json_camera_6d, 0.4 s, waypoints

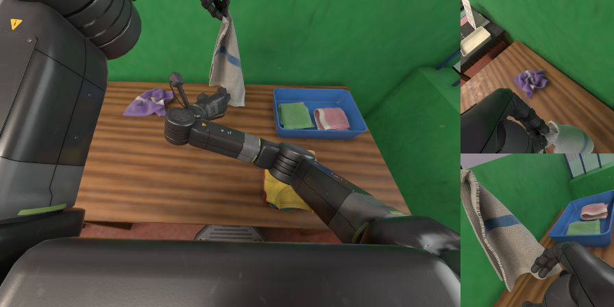R -65 -205 558, -21 -55 81, 97 -20 12, 42, tips 15 18 125, 24 76 126, 6 76 126, -10 40 66, -21 39 59. L -24 -368 419, 27 38 88, 93 13 -35, 0, tips 14 -37 124, 24 -48 125, 6 -47 126, -10 -43 56, -22 -42 51. Base. Camera 567, 0 -50 -87
{"right": {"position": [-0.065, -0.205, 0.558], "rotation": [-0.094, -0.812, -0.576, 0.973, -0.196, 0.118], "gripper": 0.042, "thumb": [0.015, 0.018, 0.125], "index": [0.024, 0.076, 0.126], "middle": [0.006, 0.076, 0.126], "ring": [-0.010, 0.040, 0.066], "little": [-0.021, 0.039, 0.059]}, "left": {"position": [-0.024, -0.368, 0.419], "rotation": [0.252, -0.913, 0.321, 0.929, 0.135, -0.345], "gripper": 0.000, "thumb": [0.014, -0.037, 0.124], "index": [0.024, -0.048, 0.125], "middle": [0.006, -0.047, 0.126], "ring": [-0.010, -0.043, 0.056], "little": [-0.022, -0.042, 0.051]}, "base": [0.000, 0.000, 0.000]}

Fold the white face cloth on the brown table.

{"right": {"position": [-0.065, -0.205, 0.558], "rotation": [-0.094, -0.812, -0.576, 0.973, -0.196, 0.118], "gripper": 0.042, "thumb": [0.015, 0.018, 0.125], "index": [0.024, 0.076, 0.126], "middle": [0.006, 0.075, 0.126], "ring": [-0.010, 0.040, 0.065], "little": [-0.021, 0.039, 0.059]}, "left": {"position": [-0.027, -0.374, 0.423], "rotation": [0.115, -0.949, 0.295, 0.908, -0.019, -0.418], "gripper": 0.000, "thumb": [0.020, -0.070, 0.107], "index": [0.018, -0.031, 0.117], "middle": [0.004, -0.030, 0.115], "ring": [-0.011, -0.043, 0.056], "little": [-0.021, -0.041, 0.051]}, "base": [0.000, 0.000, 0.000]}
